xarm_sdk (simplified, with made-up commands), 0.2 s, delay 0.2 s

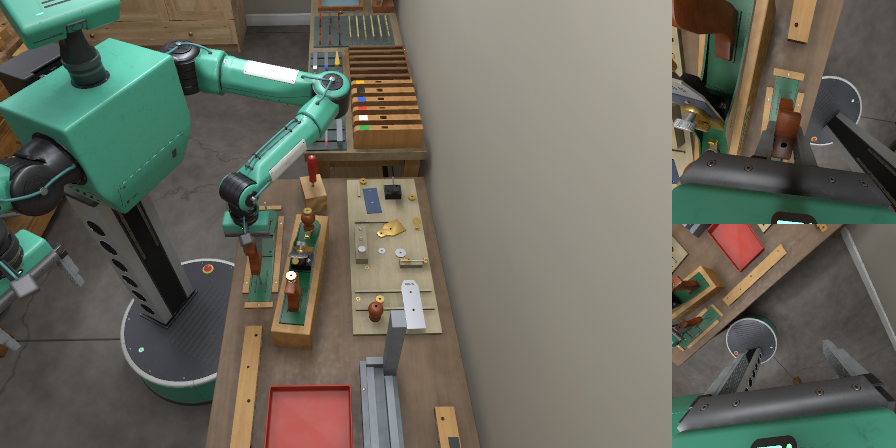R 376 -439 522, 0 0 -100, 0 -100 0, 110. L 401 0 178, 0 -1 -100, -89 -46 1, 25. Base. Camera 931 -551 1116, -30 58 -76, 90 45 -1
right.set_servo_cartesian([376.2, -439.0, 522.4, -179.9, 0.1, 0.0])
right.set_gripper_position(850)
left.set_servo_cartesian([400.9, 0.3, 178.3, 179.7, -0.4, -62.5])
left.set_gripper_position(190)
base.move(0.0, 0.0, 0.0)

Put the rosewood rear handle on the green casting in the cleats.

right.set_servo_cartesian([376.3, -438.8, 522.4, -179.9, 0.0, 0.0])
left.set_servo_cartesian([401.7, 0.1, 123.4, 179.8, -0.5, -62.5])
left.set_gripper_position(54)
base.move(0.0, -0.1, 0.0)
